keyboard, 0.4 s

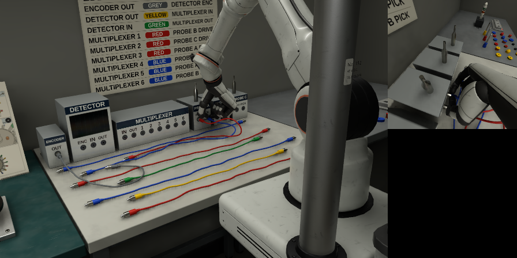R 36 442 1327, -41 89 21, 83 27 49, 0, tips 22 51 155, 27 79 158, 9 64 89, -14 61 79, -32 59 72. Base. Camera 482, -2 34 94, 100 4 0

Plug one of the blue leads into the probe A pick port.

> d7 r27 s21 i1 q2 z17 thumb 1 -13 0 index -3 16 -2 middle 0 -3 10 ring 0 -2 5 little 0 -2 4
